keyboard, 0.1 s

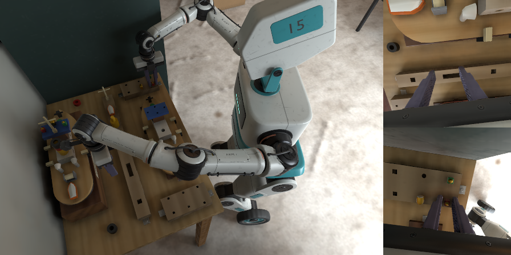R -191 964 886, 0 100 0, 92 0 38, 23. L -292 874 398, 1 100 0, -42 0 91, 56. Base. Camera 1011, 0 84 54, 100 0 0

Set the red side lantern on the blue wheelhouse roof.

R> x23
